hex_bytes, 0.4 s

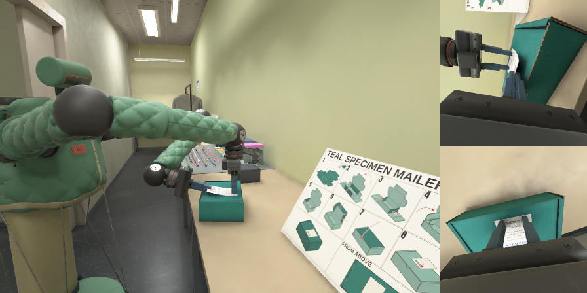R 51 318 882, 1 100 0, -4 0 -100, 36. L -50 316 886, 97 24 -4, -24 97 1, 0. Base. Camera 404, 0 17 99, 100 1 0

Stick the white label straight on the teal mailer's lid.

800800800800800800AC1800800800800800800E1B800800800
